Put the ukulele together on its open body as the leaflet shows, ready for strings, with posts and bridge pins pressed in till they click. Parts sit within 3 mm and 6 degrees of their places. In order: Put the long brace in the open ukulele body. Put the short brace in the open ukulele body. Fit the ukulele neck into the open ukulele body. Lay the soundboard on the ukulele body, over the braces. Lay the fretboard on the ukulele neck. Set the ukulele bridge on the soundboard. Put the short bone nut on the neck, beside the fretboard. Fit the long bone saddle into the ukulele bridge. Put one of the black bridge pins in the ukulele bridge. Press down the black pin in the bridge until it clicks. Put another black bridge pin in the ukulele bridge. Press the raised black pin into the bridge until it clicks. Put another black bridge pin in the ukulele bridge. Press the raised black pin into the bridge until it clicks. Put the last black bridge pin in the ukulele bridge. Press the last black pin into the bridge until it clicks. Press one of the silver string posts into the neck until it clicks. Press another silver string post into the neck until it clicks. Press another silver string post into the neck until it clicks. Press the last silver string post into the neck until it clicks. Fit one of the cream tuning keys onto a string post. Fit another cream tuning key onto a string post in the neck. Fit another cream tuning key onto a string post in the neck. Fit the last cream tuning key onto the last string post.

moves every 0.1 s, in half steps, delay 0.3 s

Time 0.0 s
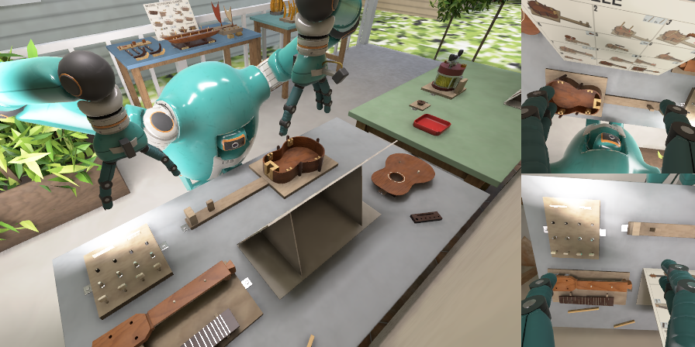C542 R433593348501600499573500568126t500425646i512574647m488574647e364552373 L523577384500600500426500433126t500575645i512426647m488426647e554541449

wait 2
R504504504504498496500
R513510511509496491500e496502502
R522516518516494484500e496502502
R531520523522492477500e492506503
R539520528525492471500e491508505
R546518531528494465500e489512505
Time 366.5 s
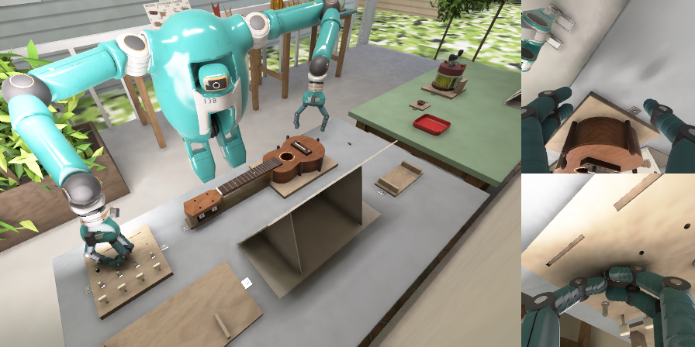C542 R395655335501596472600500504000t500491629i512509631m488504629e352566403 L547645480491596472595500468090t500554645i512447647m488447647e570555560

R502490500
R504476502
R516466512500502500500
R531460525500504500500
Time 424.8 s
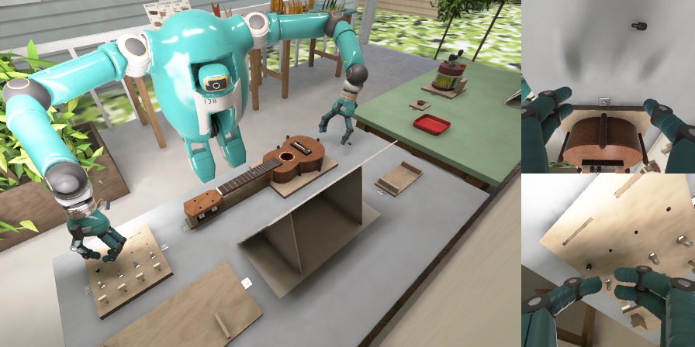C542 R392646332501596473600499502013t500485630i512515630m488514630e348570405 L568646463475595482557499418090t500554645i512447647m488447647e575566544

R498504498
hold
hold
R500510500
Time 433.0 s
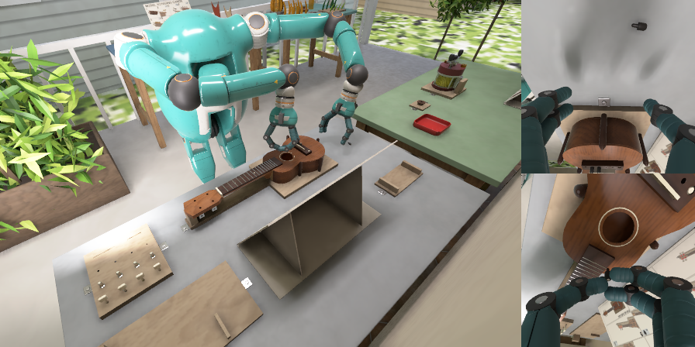C542 R515630423491594468596499471000t500491630i512510630m488503628e451573415 L568646463475595482557499418090t500554645i512447647m488447647e575566544

R539524526500502498500
R522522514
R509512505500500498500
hold
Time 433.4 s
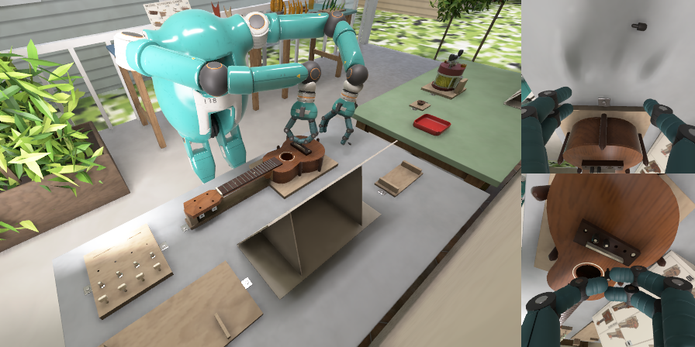C542 R532633435489594468594499467000t500491630i512510630m488503628e466574436 L568646463475595482557499418090t500554645i512447647m488447647e575566544

hold
hold
hold
R500502500
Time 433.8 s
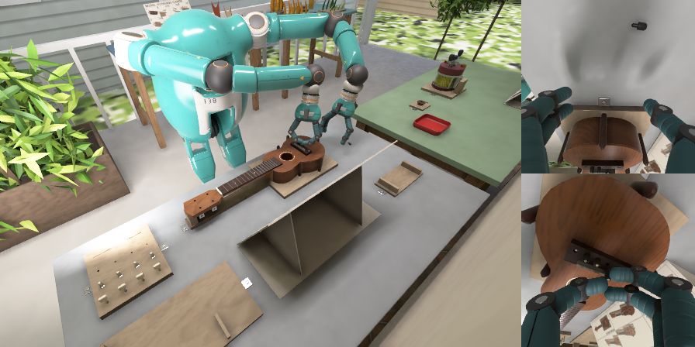C542 R535636437490594468594498466000t500491630i512510630m488503628e468575441 L568646463475595482557499418090t500554645i512447647m488447647e574566544

R502504502
R502506504
R500506502
hold
hold
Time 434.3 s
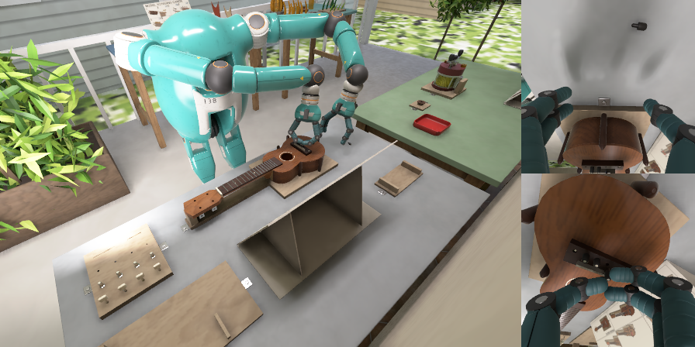C542 R535637437490594468594498466000t500491630i512510630m488503628e468575442 L568646463475595482557499418090t500554645i512447647m488447647e574566544

R500500500
hold
hold
hold
R500502500
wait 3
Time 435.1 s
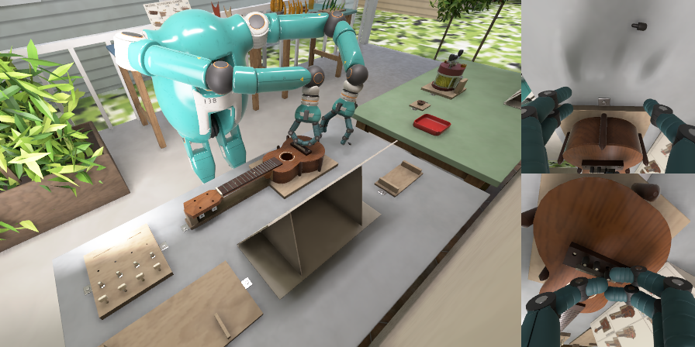C542 R535637437490594468594498466000t500491630i512510630m488503628e468576442 L568646463475595482557499418090t500554645i512447647m488447647e574566544

R500500502494500501500t500503499
R500500502490500499500t500501500i500496498m500501501
R500500504488500499500i500498499m500502501
R500500502488500501500
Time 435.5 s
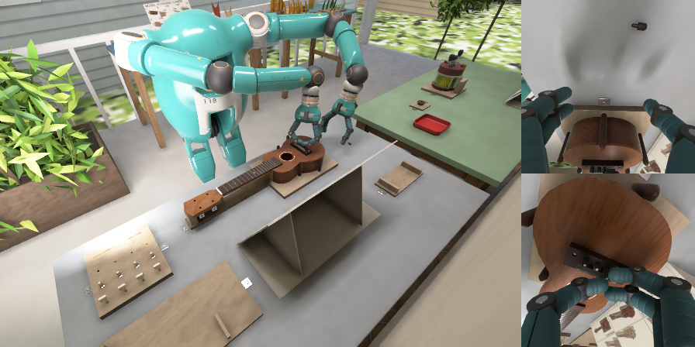C542 R535638437490594468594498466000t500492629i512509630m488503628e468576442 L568646463475595482557499418090t500554645i512447647m488447647e574566544

R500500502488502501500
R500502502488502499500
R500502502488500499500
R500500504488500501500
